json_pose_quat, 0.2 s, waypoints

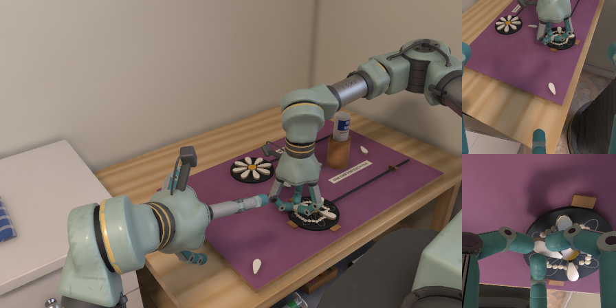R 466 -144 837, 1 0 -100, -48 -88 0, 14, tips 0 -14 132, 14 8 133, -14 7 133. L 417 127 1015, 29 -83 -48, -78 -49 39, 142, tips 0 82 147, 71 -41 147, -71 -41 147. Base. Camera 12 445 1430, 64 -57 -52, -68 -73 -3
{"right": {"position": [0.466, -0.144, 0.837], "rotation": [0.000, -0.969, 0.246, -0.006], "gripper": 0.014, "thumb": [0.000, -0.014, 0.132], "index": [0.014, 0.008, 0.133], "middle": [-0.014, 0.007, 0.133]}, "left": {"position": [0.417, 0.127, 1.015], "rotation": [0.383, 0.796, -0.327, 0.336], "gripper": 0.142, "thumb": [0.000, 0.082, 0.147], "index": [0.071, -0.041, 0.147], "middle": [-0.071, -0.041, 0.147]}, "base": [0.000, 0.000, 0.000]}

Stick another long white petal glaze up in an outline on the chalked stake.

{"right": {"position": [0.464, -0.143, 0.836], "rotation": [-0.002, -0.968, 0.250, 0.002], "gripper": 0.000, "thumb": [0.000, -0.010, 0.130], "index": [0.004, 0.004, 0.127], "middle": [-0.005, 0.004, 0.127]}}
